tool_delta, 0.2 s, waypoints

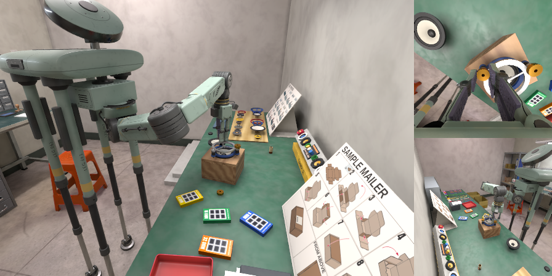R 58 375 890, 0 100 0, 53 0 -85, 23. Base. Camera 533, -1 40 92, 100 2 0

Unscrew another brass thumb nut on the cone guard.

R500500500500500445477
